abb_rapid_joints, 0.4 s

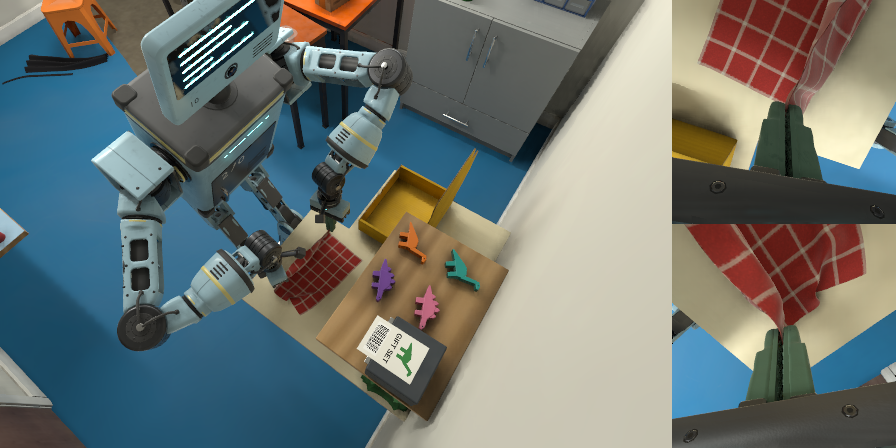R joints 92 50 -89 131 70 -87 -161, 349 -187 871, 2 1 -100, 89 -46 1, 2. L joints 128 17 -126 121 77 -48 -157, 376 34 877, 11 -17 -98, -99 -12 -9, 2. Torso joints 446. Base. Camera 742 -372 1936, -30 35 -89, 80 60 -3
T_ROB_R: MoveAbsJ [92.1,50.1,-89.3,131.5,69.9,-86.9,-161.2], vmax, fine, tool0;
T_ROB_R: g_MoveTo 2.2;
T_ROB_L: MoveAbsJ [127.9,16.8,-125.7,121.2,76.9,-47.8,-156.5], vmax, fine, tool0;
T_ROB_L: g_MoveTo 1.8;
Set_torso [445.9];
Set_base [0.0,0.0,0.0];

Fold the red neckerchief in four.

T_ROB_R: MoveAbsJ [91.0,47.8,-89.1,122.3,69.3,-84.5,-163.8], vmax, fine, tool0;
T_ROB_R: g_MoveTo 0.0;
T_ROB_L: MoveAbsJ [125.3,15.9,-127.4,113.1,77.1,-45.1,-158.6], vmax, fine, tool0;
T_ROB_L: g_MoveTo 2.5;
Set_torso [444.6];
Set_base [-0.1,0.0,0.0];
